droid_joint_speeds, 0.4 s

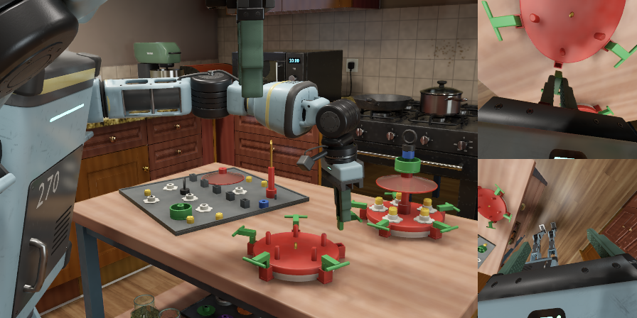R joints 140 45 -89 91 118 -115 52, 422 -266 426, 0 0 -100, 0 -100 0, 110. L joints 106 14 -100 53 93 -80 48, 635 142 102, 9 2 -100, -17 99 0, 12. Torso joints 489. Base. Camera 399 -795 473, 2 97 -25, 100 -2 -2

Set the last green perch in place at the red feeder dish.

[0.00, 0.00, 0.00, 0.00, 0.00, 0.00, 0.00, 0.00, -0.11, -0.02, 0.00, -0.05, -0.06, 0.08, -0.01, 1.00, 0.000, 0.000, 0.000, 0.000]
